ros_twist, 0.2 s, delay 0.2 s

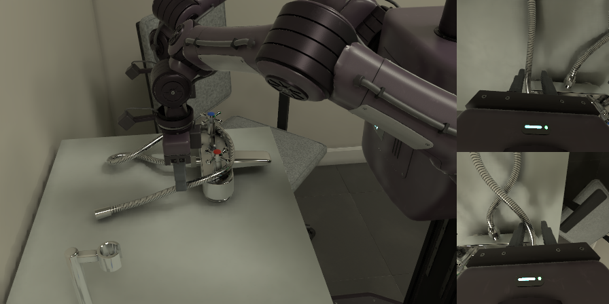R 484 -312 65, -3 0 -100, 1 -100 0, 34. L 485 -113 67, -2 1 -100, -1 -100 -1, 34. Camera 469 597 624, -9 -81 -57, -99 11 0

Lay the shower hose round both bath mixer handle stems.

right_twist: {linear: {x: 0.015, y: -0.007, z: 0.154}, angular: {x: 0.00, y: -0.02, z: -0.03}}
right_gripper: {position: 0.034}
left_twist: {linear: {x: 0.012, y: 0.031, z: 0.149}, angular: {x: -0.03, y: -0.01, z: 0.02}}
left_gripper: {position: 0.034}
